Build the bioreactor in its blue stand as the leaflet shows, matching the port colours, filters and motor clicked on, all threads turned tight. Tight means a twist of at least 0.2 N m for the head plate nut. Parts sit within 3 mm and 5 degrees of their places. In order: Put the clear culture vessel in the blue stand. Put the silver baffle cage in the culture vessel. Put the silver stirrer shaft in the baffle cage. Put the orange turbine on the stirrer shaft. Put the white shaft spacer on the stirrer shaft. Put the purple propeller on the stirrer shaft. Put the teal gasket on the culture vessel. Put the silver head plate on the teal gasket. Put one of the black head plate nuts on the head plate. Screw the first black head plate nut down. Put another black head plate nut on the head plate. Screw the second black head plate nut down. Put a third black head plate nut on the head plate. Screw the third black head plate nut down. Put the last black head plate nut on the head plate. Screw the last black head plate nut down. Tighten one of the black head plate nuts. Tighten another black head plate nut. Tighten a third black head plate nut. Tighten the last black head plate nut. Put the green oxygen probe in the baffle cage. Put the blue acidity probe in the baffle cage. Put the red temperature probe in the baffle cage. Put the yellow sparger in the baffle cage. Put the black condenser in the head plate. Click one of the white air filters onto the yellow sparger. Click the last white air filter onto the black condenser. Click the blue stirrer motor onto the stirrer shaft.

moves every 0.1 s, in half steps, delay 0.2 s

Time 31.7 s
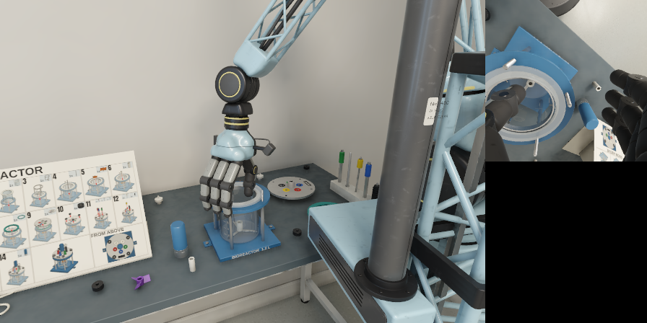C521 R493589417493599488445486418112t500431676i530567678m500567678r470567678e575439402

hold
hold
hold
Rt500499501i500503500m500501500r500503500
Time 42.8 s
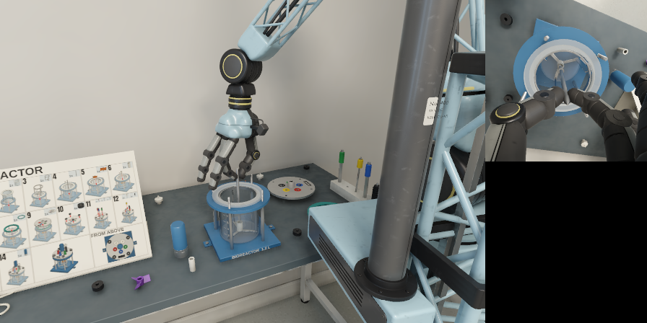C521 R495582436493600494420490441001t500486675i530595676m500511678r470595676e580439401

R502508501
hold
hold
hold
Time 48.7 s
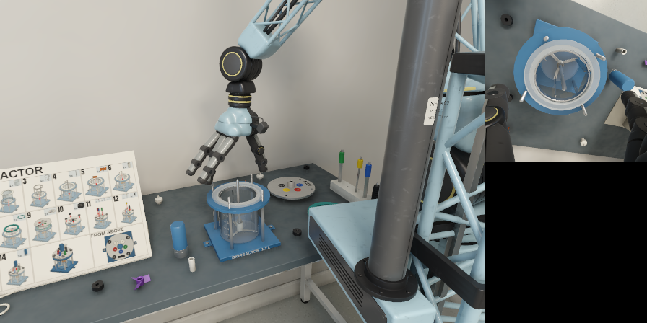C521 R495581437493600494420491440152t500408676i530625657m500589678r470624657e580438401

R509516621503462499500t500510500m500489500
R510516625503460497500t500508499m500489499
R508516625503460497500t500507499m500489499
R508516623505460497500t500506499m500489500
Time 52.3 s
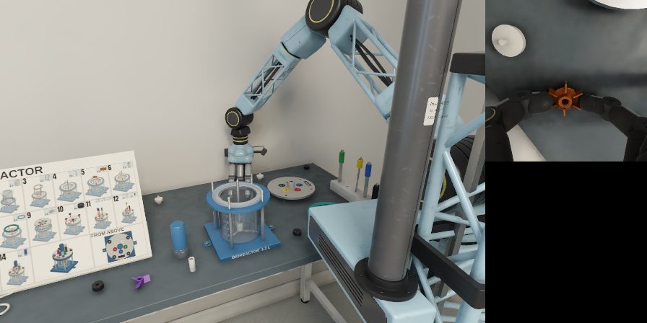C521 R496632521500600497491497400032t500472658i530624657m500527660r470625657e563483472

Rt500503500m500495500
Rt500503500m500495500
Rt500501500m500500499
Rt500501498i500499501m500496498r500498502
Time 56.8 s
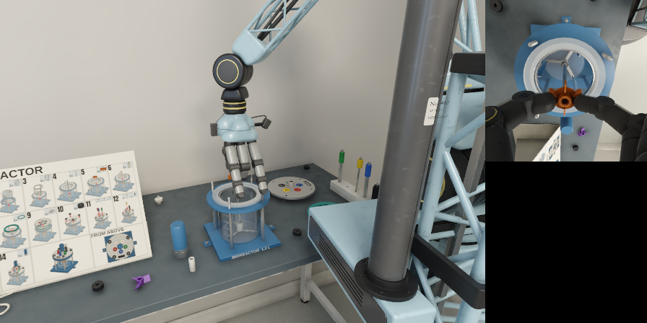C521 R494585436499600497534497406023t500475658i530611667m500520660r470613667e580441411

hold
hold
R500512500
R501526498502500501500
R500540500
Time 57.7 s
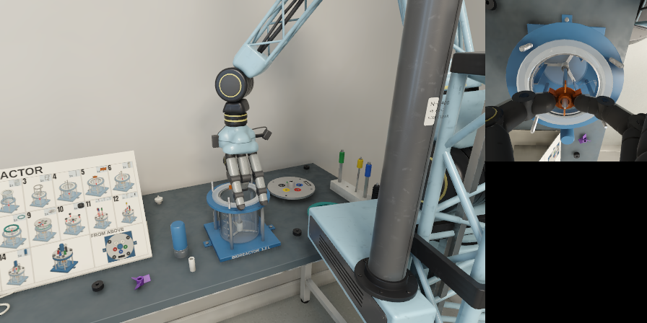C521 R494593436498600497534498406023t500475658i530611667m500520660r470613667e576443417

hold
hold
hold
Rt500502499m500497499r500503498
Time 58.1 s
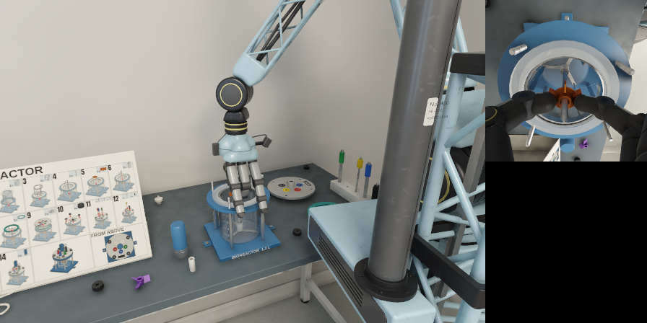C521 R494597436498600497534498406023t500475658i530611667m500520660r470613667e574444419

Rt500501500m500499500r500501499
Rt500499500m500501500r500501500
hold
Rt500498500m500501500
Rt500498500m500502500r500499501
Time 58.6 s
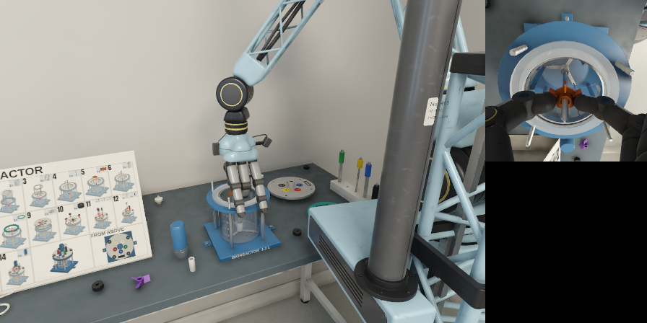C521 R494597436498600497534498406023t500475658i530611667m500521660r470614666e574444419

Rt500496500m500504500
Rt500492501i500504497m500508500r500504497
Rt500489501i500509494m500509500r500508494
Rt500494500i500510492r500508494
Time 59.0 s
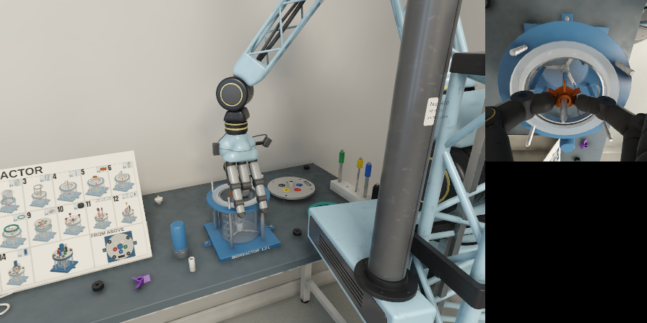C521 R494597436498600497534498406027t500472658i530611667m500523660r470613667e574444419

Rt500498500i500509493r500506495
Rt500501500i500506495r500505495
Rr500504496
Rt500501500i500501499r500503497
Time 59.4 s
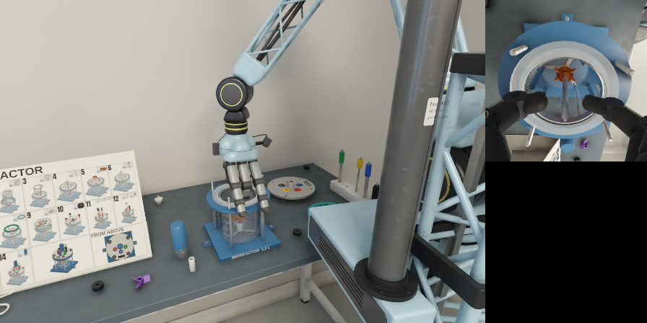C521 R494597436498600497534498406043t500465658i530621660m500531660r470620661e574444419

Rr500503498
Ri500501499
Ri500502498
R500496500t500503500m500498500
R502472501t500506500m500495500
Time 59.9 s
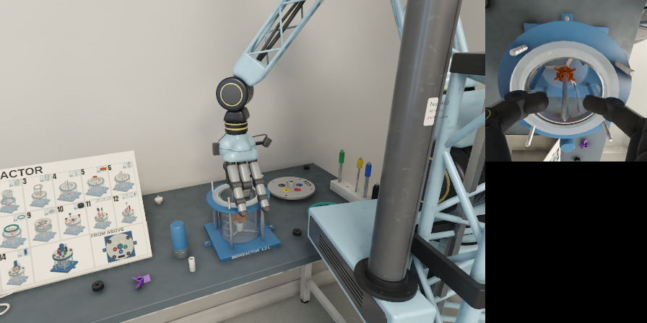C521 R494597436498600497534498406043t500466658i530623659m500532660r470625657e574444419

R499446497500502500500t500506500
R483432480500510500500t500501500m500499500
R463440458501520498500t500505498i500501499m500492497r500498502
R444470440499530497500t500499500i500502498m500499500r500500499
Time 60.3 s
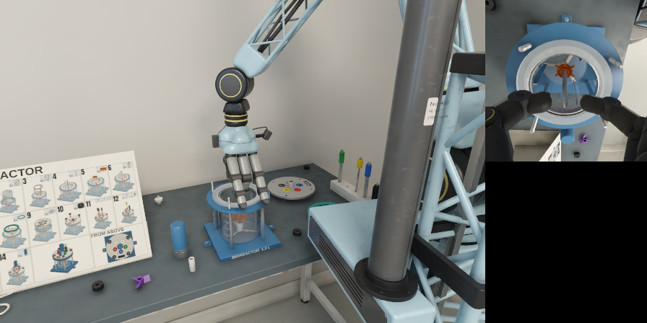C521 R494590435498600498533498406034t500470658i530622659m500528660r470625657e576442415

R436500426499536497500m500498500r500500499
R433520423499538497500t500505498i500501499m500491497r500498502
R433526423501538498500t500501500i500503497m500501501r500503497
R434534424500538500500i500505496r500503497
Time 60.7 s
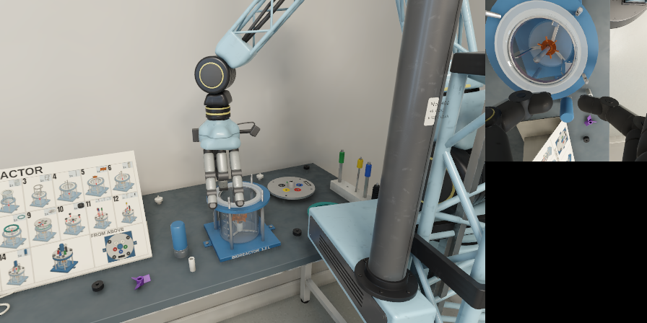C521 R483585423499600498512498401031t500471658i530621660m500525659r470621660e573442410

R437550429498538499500r500504496
R442568433498534499500i500504496r500505496
R454590449500526500500i500501499r500503497
R471604465499516502500r500505496
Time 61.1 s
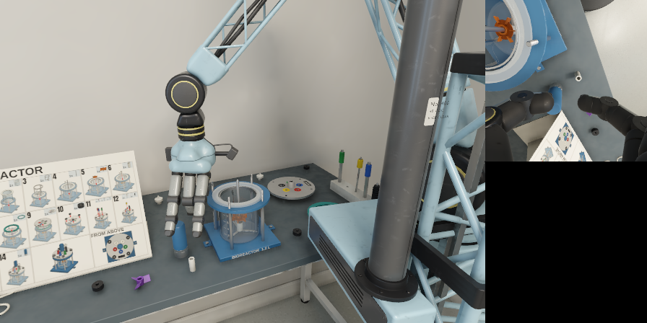C521 R470594408501600498485498401029t500472658i530624657m500525660r470620661e558447413

R486598485499508502500r500502498
R497578497
R502542501
R504514501
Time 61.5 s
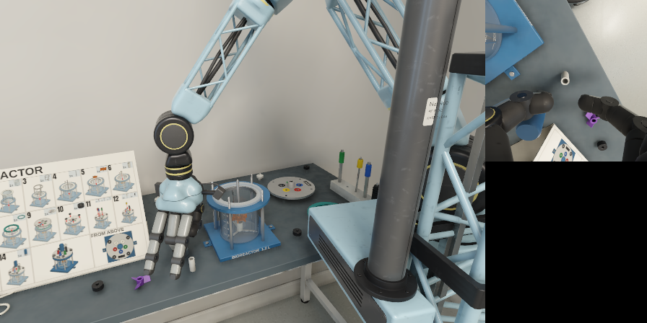C521 R464613402501600498474499403030t500472658i530625657m500525660r470625657e540456417

hold
hold
R501520498
R501540498
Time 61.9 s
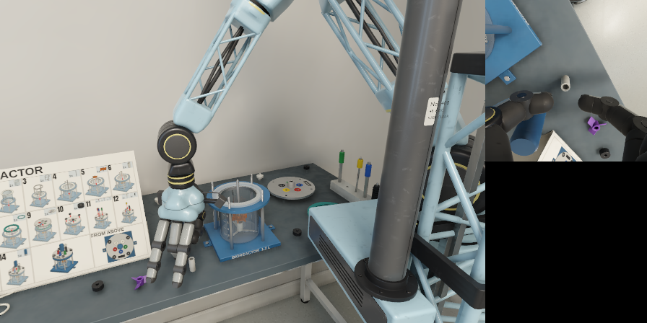C521 R464617402501600498474498403030t500472658i530625657m500525660r470625657e536458417

R501552498
R500550500
R503542499
R500532500
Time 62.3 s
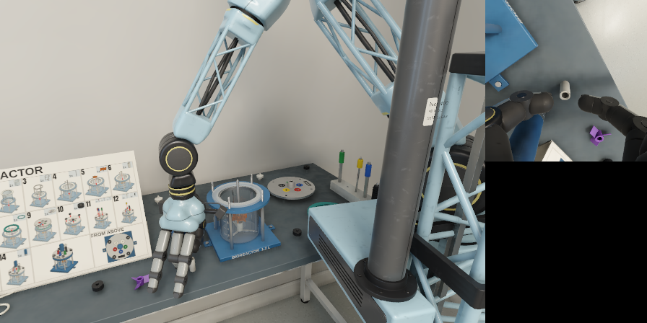C521 R464625401501600498474498403030t500472658i530625657m500525660r470625657e532461418

R500516500
hold
hold
Rt500502500m500498500
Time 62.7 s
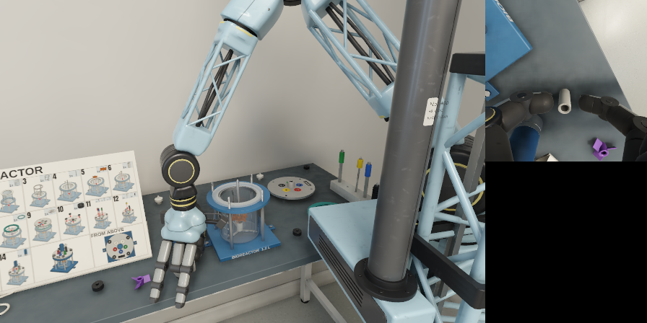C521 R464630401501600498474498403030t500472658i530625657m500525660r470625657e527465419

Rt500505500m500495500
hold
Rt500504500m500495500
Rt500503500m500495500
Rt500503500m500495500
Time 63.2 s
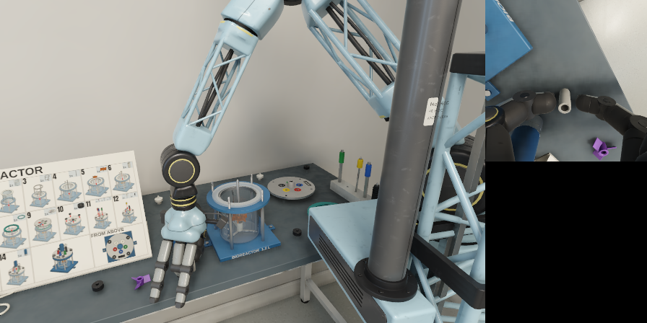C521 R464630401501600498474498403022t500476658i530625657m500521660r470625657e527465419

Rt500503500m500495500
Rt500504500m500495500
Rt500504500m500495500
Rt500501500m500498500
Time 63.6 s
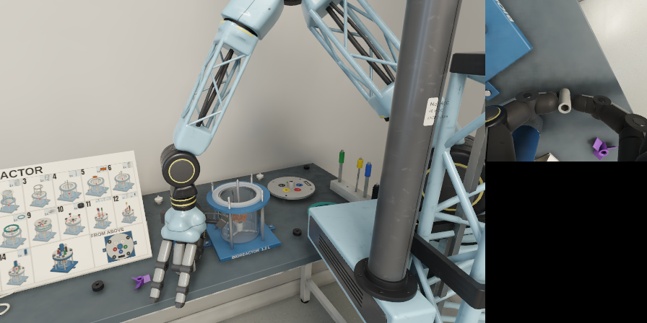C521 R464630401501600498474498403014t500479658i530625657m500516660r470625657e527465419

Rt500500499i500499501m500497498r500499501
Rt500502498i500495504m500495496r500494505
Rt500504497i500493506m500493495r500493506
Ri500493506r500493506
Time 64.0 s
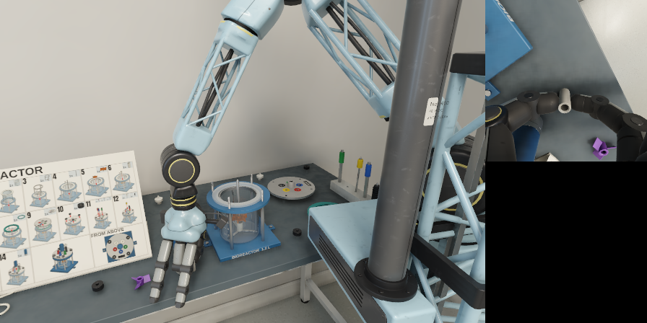C521 R464630401501600498474498403011t500480658i530624657m500514660r470625657e527465419

Rt500505498i500492506m500493497r500492506
Ri500492506r500492506
Ri500492506r500492506
Ri500492505r500492505
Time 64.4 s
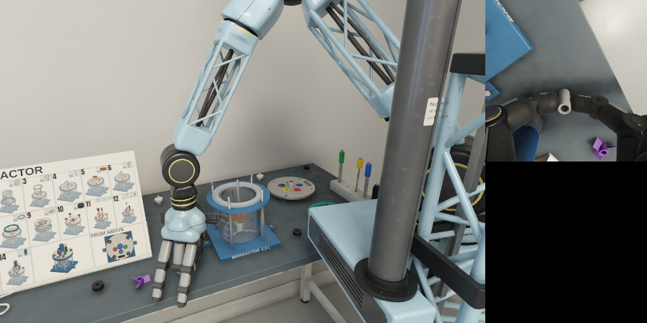C521 R464630401501600498474498403009t500481657i530616665m500513659r470615665e527465419

R500498500i500492505r500492505
R500494500i500493504r500492505
R500486500i500493504r500492504
R502476501e515486492
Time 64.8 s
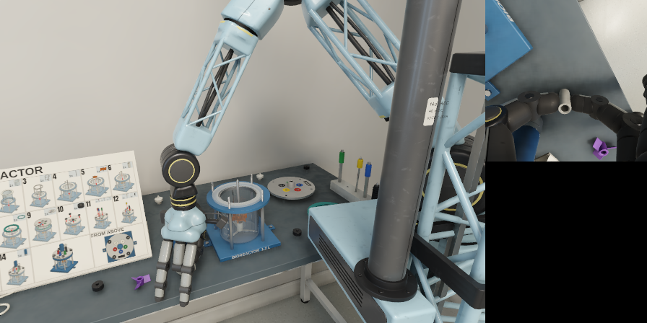C521 R464630401501600498474498403009t500481657i530606671m500513659r470606671e527465419

R503454499i500495503
R502430501i500496502r500496502
R508404509500496500500
R518388521500490500500
